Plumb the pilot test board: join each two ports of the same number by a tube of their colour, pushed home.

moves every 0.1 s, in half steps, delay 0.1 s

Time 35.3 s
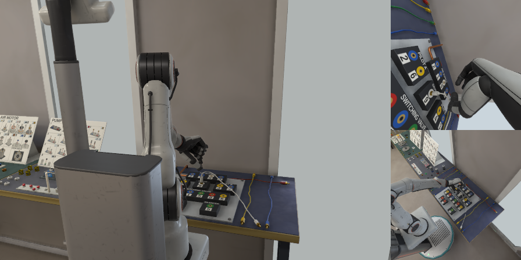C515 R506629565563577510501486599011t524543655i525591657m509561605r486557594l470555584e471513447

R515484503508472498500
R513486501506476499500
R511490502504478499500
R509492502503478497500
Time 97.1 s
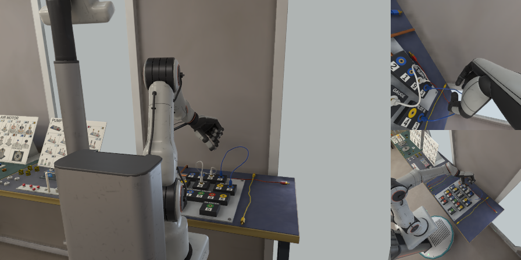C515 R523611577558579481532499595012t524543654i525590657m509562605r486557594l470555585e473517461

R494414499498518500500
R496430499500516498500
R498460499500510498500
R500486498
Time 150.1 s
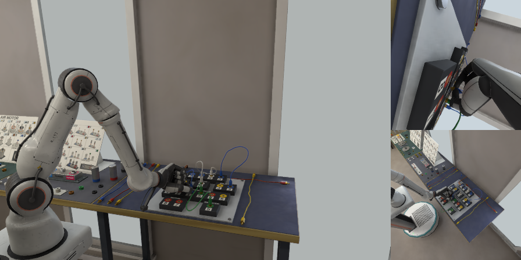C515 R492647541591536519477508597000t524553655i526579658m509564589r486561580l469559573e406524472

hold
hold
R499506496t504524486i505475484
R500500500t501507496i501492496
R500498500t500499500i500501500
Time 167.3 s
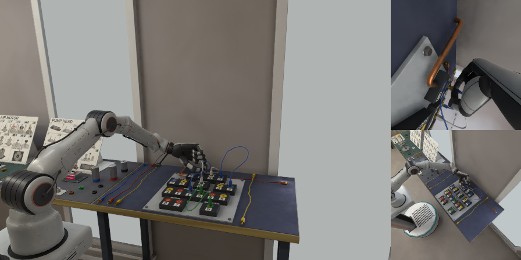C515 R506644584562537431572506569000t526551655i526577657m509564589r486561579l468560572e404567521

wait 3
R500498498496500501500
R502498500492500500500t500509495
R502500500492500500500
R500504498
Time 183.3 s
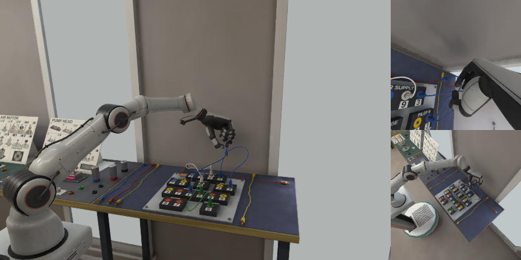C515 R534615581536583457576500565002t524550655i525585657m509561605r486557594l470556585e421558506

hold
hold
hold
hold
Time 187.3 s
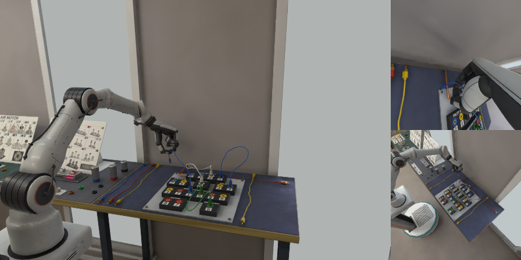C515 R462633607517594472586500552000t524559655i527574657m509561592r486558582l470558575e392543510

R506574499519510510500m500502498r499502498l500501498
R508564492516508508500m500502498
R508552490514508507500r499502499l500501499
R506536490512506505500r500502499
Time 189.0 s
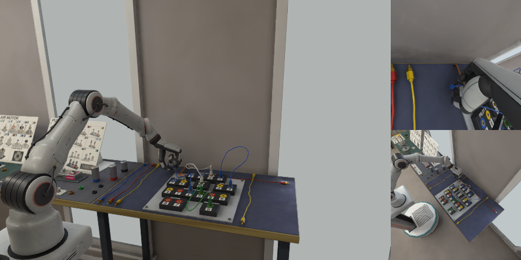C515 R464654607506599487590500543000t524559655i526575657m509564589r486561580l469559573e396545510

Rl501500500
Rl501500501
R500490498500498500500i501494497
R500476498500494500500t501506497i501493496
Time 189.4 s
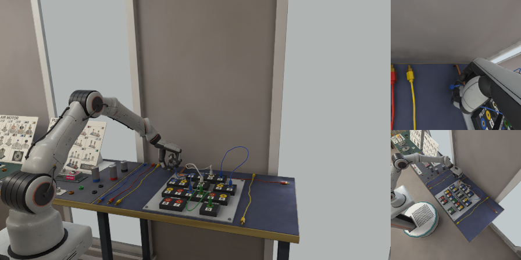C515 R464654607506599487590500543000t524559655i526575657m509564589r486561580l469559572e396545510

R494462499498492499500t501507497i501492496l501500500
R488454503498488499500t502508496i502492495
R474458510498486499500t502509496i502491495
R459474516495486497500t502510495i502490494
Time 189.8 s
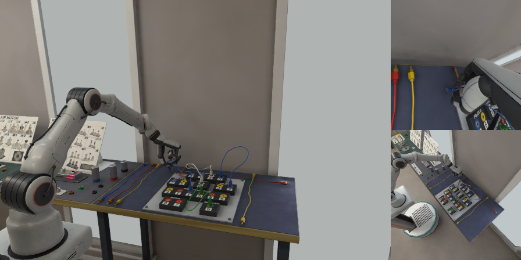C515 R463647608508599486588500548000t524559655i526575657m509564589r485561580l469559573e395542508

R447490521495484497500
R443496522495484497500
R451506518496486499500
R460524514498490499500m500500499r500500499
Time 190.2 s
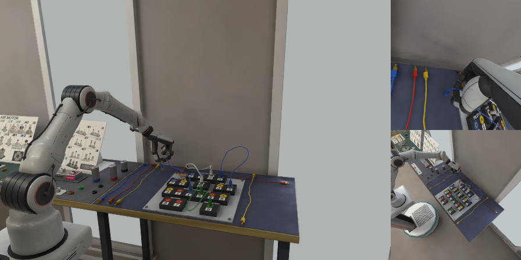C515 R453644612512598484581500558000t524559655i526575657m509564589r486561580l469559572e390540508

R481536505
R503536493
R517530486
R519526483500500502500i502490495
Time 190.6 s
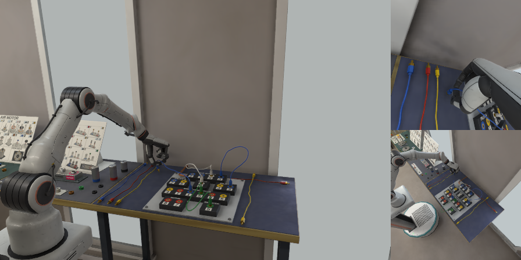C515 R448650614514598484579499562000t524560653i526575657m509564589r486561580l469559572e389542510

R511528485
R505528488t502508497
hold
hold
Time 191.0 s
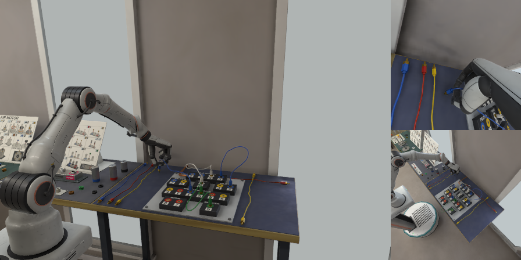C515 R451650612512598485578500562000t523560653i527575656m509564588r486561580l469559572e390542510

hold
R499518496
R500508498
R501502498
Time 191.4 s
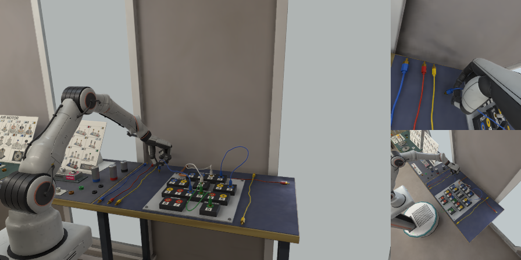C515 R451650612512598485579500562000t523560652i527574656m509564588r486561580l469559572e391542509

R501498496
R500500475504502501500t502509497
R502506454510506506500
R505510454514508509500
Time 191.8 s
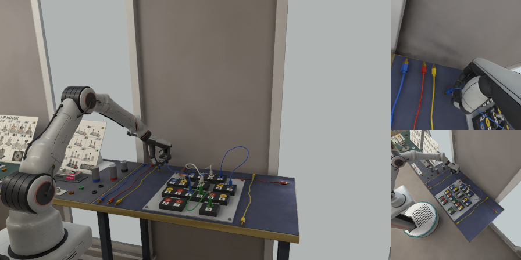C515 R451650611512598485579500561000t524559654i527574657m509564588r486561580l469559572e390540508

R507512468517510510500
R508516473519512510500
R507520476519512510500
R506520480519510510500
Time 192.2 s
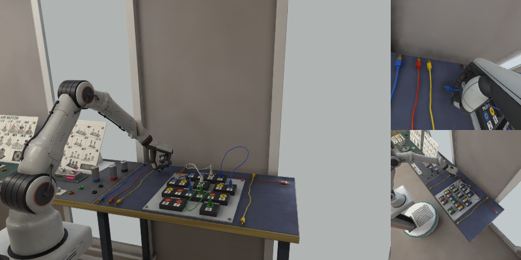C515 R452653604504600497583498555000t524559654i527574657m509564588r486561580l469559572e392535502

R504520483519510510500
R501518485516508508500
R499516488514506505500
R500508492509504502500
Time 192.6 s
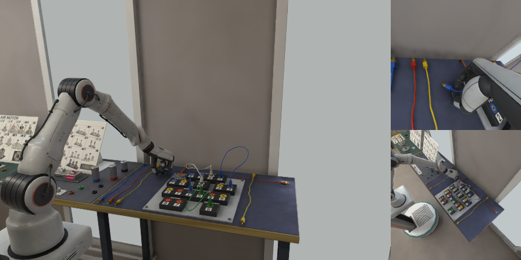C515 R452658601497599510587497549000t524559654i527574657m509564588r486561580l469559572e393533499

R499502496
hold
hold
hold
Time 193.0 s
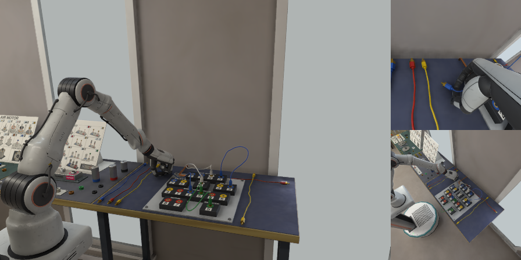C515 R452659601497599514588496547000t524559654i527574657m509564588r486561580l469559572e394533499

hold
hold
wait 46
R500498498500508508500t502508496i502491495m500500501
R499498496500514516500t501501498i500499497m500499505r500498503l501499502
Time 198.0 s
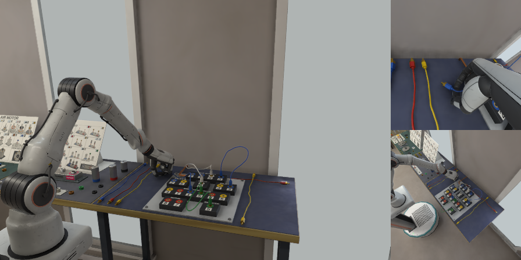C515 R452659601496599514588497547000t524559654i527574657m509564588r486561580l469559572e394533499

R499500496501518520500t501489501i499510499m500497511r500498504l501498504
R499500494501520520500t500484501i497516500m500499510r500498509l500498508
R497498495503518520500t500483501i498514501m500500507r500498506l501498506
R495498495502516518500t500487500m500500505r500499504l500499504
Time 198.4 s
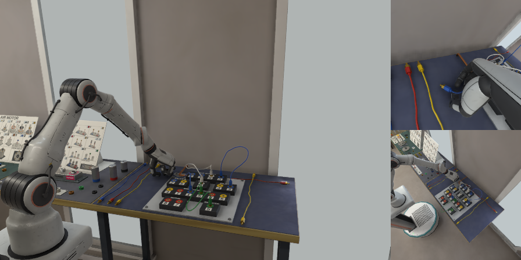C515 R451660600484597516593510534006t524547655i525587656m509562599r486559587l469556578e395534499

R493500496501510512500t500492500m499501507r500500503l501500502
R492502494499506506500i500502500m499501507r500500503l501500502
Rm499501507r500500503l501500502
R495504495t500501499m500500503r500500503l500500503
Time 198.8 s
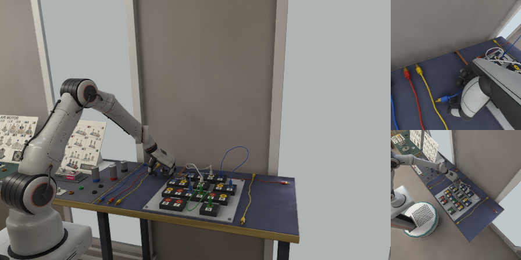C515 R449659600478596519595517527019t524537655i525592656m508562606r486558591l470556582e396534499

Rm500500499r500499502
Rt500504500r500499502
Rt500504501i499499501m500500498
hold
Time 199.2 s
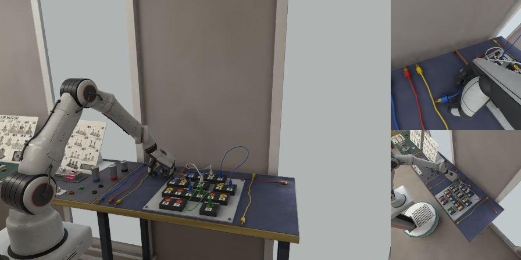C515 R449659600478596519595517527017t524539654i525592656m508562607r486557594l469556584e395534499

Ri499499501
R499504494500498500500t500501500i500497500
R499504488503492493500t500501499i500497499m500500499l501500500
R500502484505486485500t501510495i502489495m500500496r500500497l501500497
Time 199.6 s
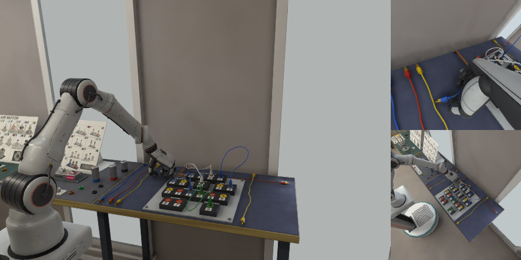C515 R449659600478596519594516529013t524542655i525591656m509562606r486557594l469556584e396533498

R502498481504484481500t502519491i503482491m500499495r500500496l501501496
R500496484506484480500t502519492i503482491m500500495r500500496
R501496485507484484500t499492504i498508505m500500503r500500503l500500502
R501496485505486486500i497514508m500500503r500500503
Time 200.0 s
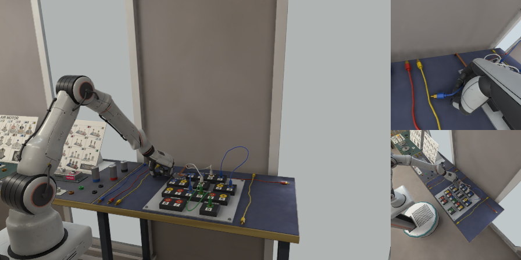C515 R450659596489597520591502540000t526558648i528575649m509561600r486557590l470557581e394531495

R503496485504492491500m500500503r500500503
R500496484503496495500m500501502l500499501
R502498489501498498500
hold
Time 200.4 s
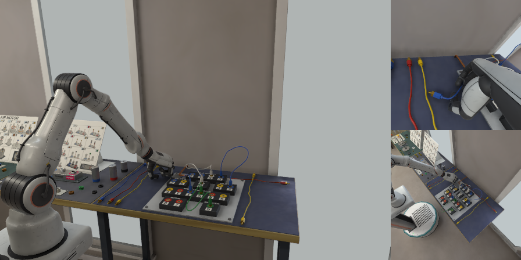C515 R451659594494597522589495545011t524543654i525589657m509561604r486557593l469556584e393529493

hold
hold
hold
R491498490t500496500i499504499
R481500482498502500500t500494500i499507499
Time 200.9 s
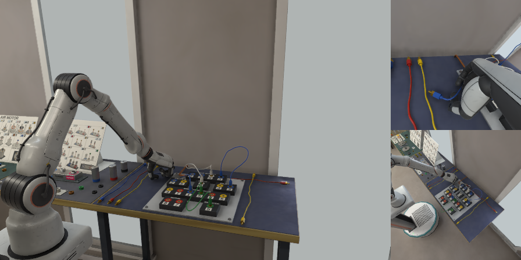C515 R451659594494597522589495546011t524543654i525590657m509562605r486557593l469555584e393529493

R476500477497502503500
R477500479497502503500i500503500
R478502478497502503500
R481502480
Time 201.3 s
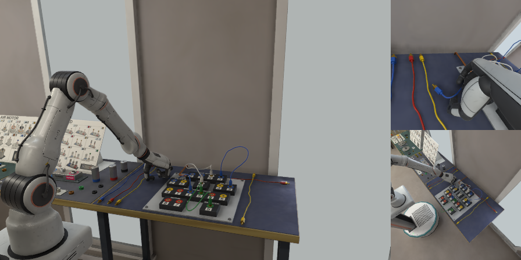C515 R447659590493598521590497544020t524537654i524597656m509562605r486557593l469555584e391527491

R487500487
hold
hold
hold
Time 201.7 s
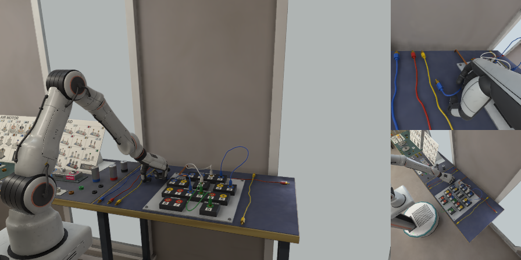C515 R444659587493598520590498544021t524537654i524597656m509562605r486557593l469555584e390526489

hold
hold
R492494494502510500500t501505500i500498500
R484490492504522501500t500506500i500496500
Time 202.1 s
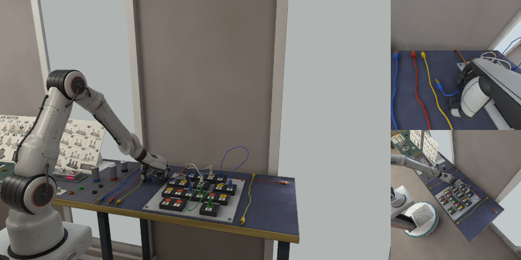C515 R444660587493598520590498544021t524537654i524597656m509562605r486557593l469555584e390526489

R477488491506530501500i500496500
R477488491504532501500i500496500
R476484495504532499500i500496500
R478482501504532499500t500501500
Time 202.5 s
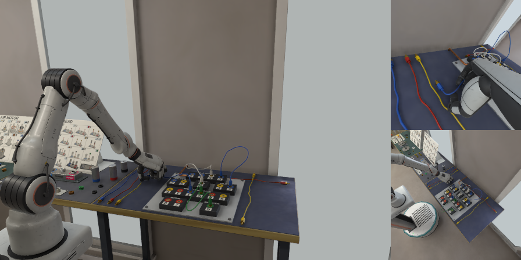C515 R440657586496597525597497525013t524543654i524593656m509562605r486557593l469555584e386524489

R479480505506532499500t501509496i502488495m500500498r500500498l501500499
R481482508506532499500t503522490i505478489m500500495r500500496l501501496
R481482508504532499500t503525488i505476487r500500496
R480482509504532499500t502515494i502487495m500500495r500500496l501501496
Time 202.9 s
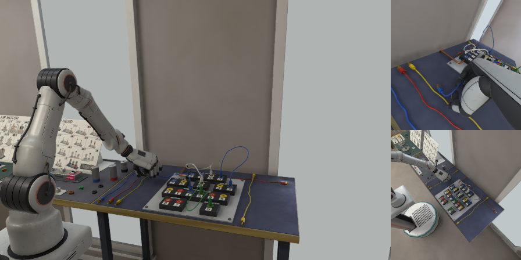C515 R436653587504596529600496501000t525553650i527580651m509562603r486557592l470556583e381524490

R481482508504530499500t501507499i500494500m500500496r500500496l501501496
R485484508503526497500t500504500i500496501m500500496r500500496
R491490504502516500500t500502501i500498502m500500496r500501496l500501497
Rt500499501i500500502m500500496r500501496l500501497
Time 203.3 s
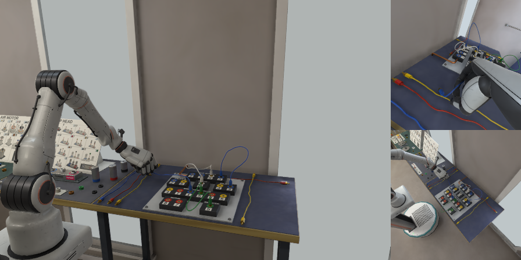C515 R433650589512594531598495478000t525558651i527575652m509562597r486557586l470557578e378526494

Rt500499501i500500502m500500496r499501496l500501497
Rt500499501m500500496r499501497l500501497
Ri499501501m500501498r499502499l500501499
Rt500500501i499501501m500501501r500502501l500500501
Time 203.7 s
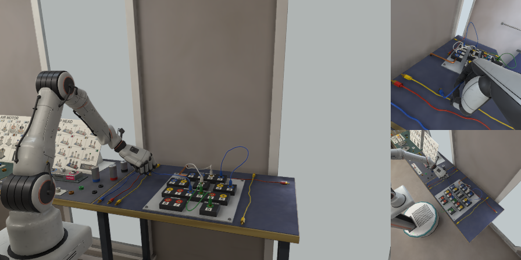C515 R432650589512594531597495476000t525556653i527575655m509562592r486558582l470558574e378527495

Rt500500501m500500504r500501503l501499503
Rt500499501m500499505r500500504l501498504
R501498498500498500500i500500501m500499505r500499504l501498504
R509504494498486500500m500500505r500499504l501499504
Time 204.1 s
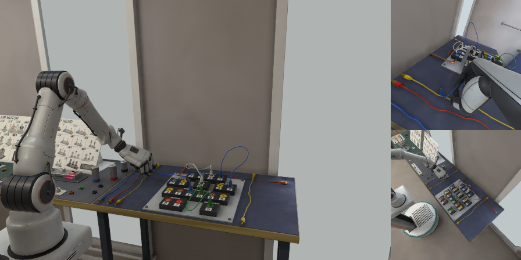C515 R432650589512594531597495476000t524556654i526577656m509562595r486559584l470558576e378527494

R518510488496474501500m500500504r500499503
R521512485494466501500m500500503r500499503l500500502
R523514482493462504500m500500502
R523516482495462503500m500500502l500500501
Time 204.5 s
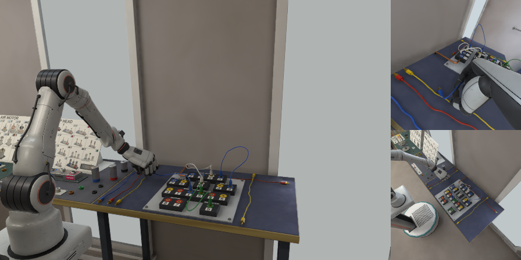C515 R435652588507595529600495493000t524555654i526577657m509562600r486558589l470556580e380525491

R523516484494462501500r500500501
R522516487494462499500l501500501
R522516489494464499500
R512510491498478500500
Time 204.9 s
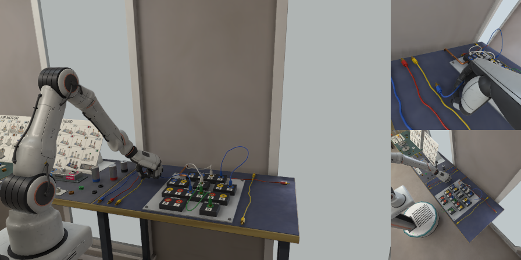C515 R439656585497597524597497522000t524555654i526577657m509562601r486557590l470556581e385524488

R505502495
Rm500500501
hold
R500498498500498500500r500500501
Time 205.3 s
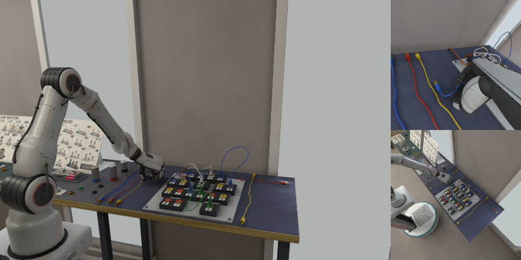C515 R441657584495597522595498532000t524555654i526577657m509561602r486557591l470556582e387524487

R507506496498486499500t500495500i499505500m499500501l500499501
R513512495496478499500t499485502i498515500m499500502r500500502l500499502
R511510495496484501500t499480502i497521500m500500503r500500503
R505500497500492500500t499483502i498517500l500500502
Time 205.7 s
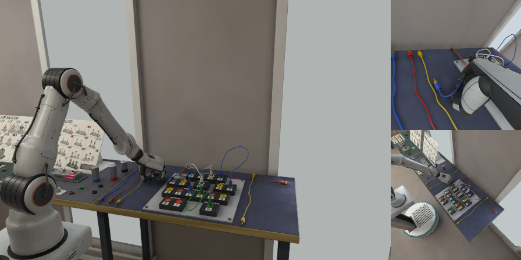C515 R442659583494598520592498540001t524550655i526583657m509561603r486557592l470555583e388524487

hold
R499498496t500496499
R500500498500502500500t500499498
R500498498
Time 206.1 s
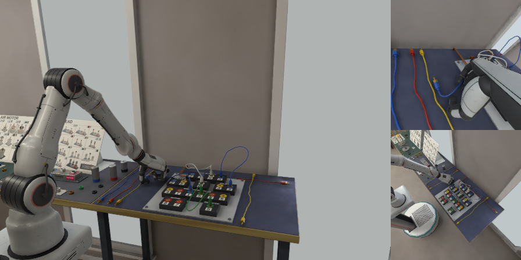C515 R443659583493598520590498543026t523533656i524599657m509561605r486557594l469555585e389524487

hold
hold
hold
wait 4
R499496504501488498500
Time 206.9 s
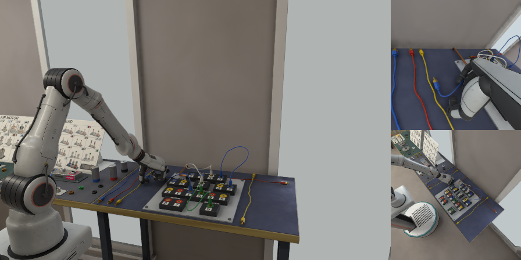C515 R443659583493598519590498543026t523533654i524600657m509561605r486557594l469555585e389524487

R496490509501480498500
R497478507501484498500
R497464503503496497500
R492460502506510499500
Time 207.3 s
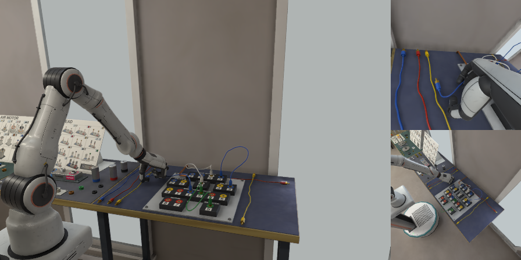C515 R443656585493598519586496551026t523533654i524600657m509561605r486557594l469555585e389524486

R486464501504522501500
R482472502504528501500
R482478502504526501500
R488488501
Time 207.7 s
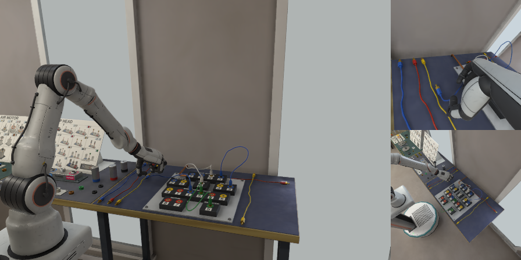C515 R440649586496597524593494537026t523533654i524600657m509561605r486557594l469555585e385521483

R496496501500504500500
hold
hold
R492488502502512500500t500505500i500497500
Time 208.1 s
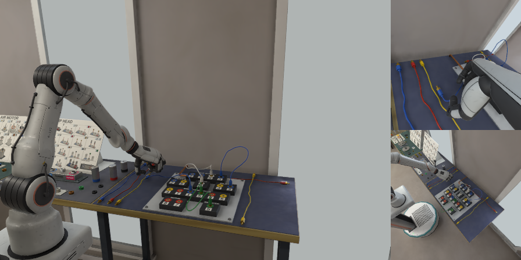C515 R439649586497597525594494533026t523533654i524600657m509561605r486557594l469555585e384521483

R485478508504526499500t501507500i501495500
R477480507504532499500i501495500
R477490505504536501500i501495500
R478498503504538501500i500495500
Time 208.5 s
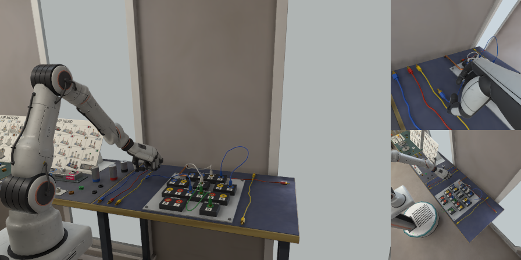C515 R436645588502596528599493514017t524539654i525595657m509561605r486557594l469555585e381521484

R482504500504536499500t500501500i500496500
R483508498504536499500t500502500
R485508497504536501500t500503500
R485514499504532501500t500502499i500497499r500500499l501500499
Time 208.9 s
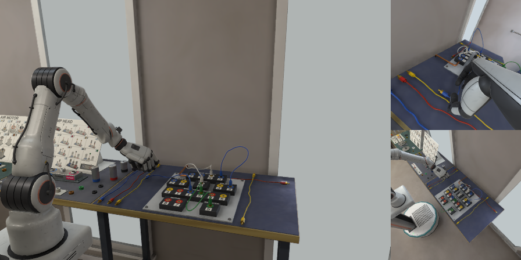C515 R432646588510595530599493486013t524541655i525590657m509561605r486557594l469555585e378523489

R487516499502526501500t501508497i502490496m500500496r500500496l501501497
R493512497500516502500t500500499i500499500m500501500r499500500l501500500
Rt500500501i500503501r500500501l500500501
R501498498500500500500
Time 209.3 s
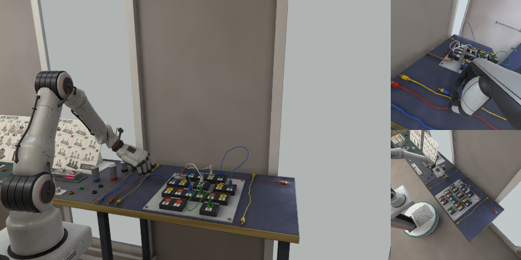C515 R430649588514594530595495471007t525545653i525586655m509562604r486557593l470556583e376527495

hold
hold
R510512508501500504500
R520526516504498507500
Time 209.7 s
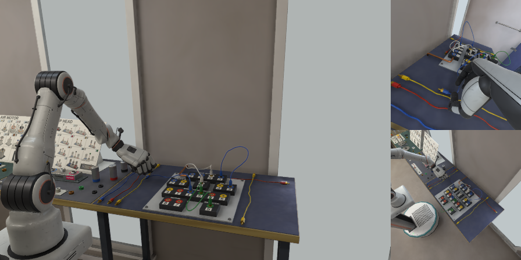C515 R431649588514594530596495471011t525544654i525590656m509562605r486557594l470556584e377527495

R520534516504498507500
R512530509501498506500
R508524506
R511516502
